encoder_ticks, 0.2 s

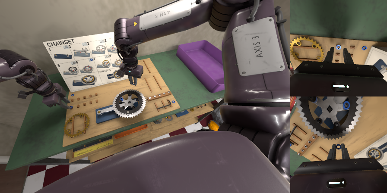R joints 123 17 -126 93 -63 30 22, 515 -87 962, 1 -1 -100, 62 78 0, 16. L joints 116 45 -130 89 -69 19 41, 530 308 905, 0 0 -100, 100 0 0, 30. Torso joints 689. Base. Camera 123 -23 1388, 53 -19 -83, -33 -94 0
3452,2238,611,3108,1334,2385,2299,16,3372,2559,564,3063,1264,2260,2515,30,689,0,0,2048

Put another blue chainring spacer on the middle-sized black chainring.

3508,2266,597,3243,1383,2374,2099,0,3374,2559,565,3063,1263,2261,2515,30,688,0,0,2048
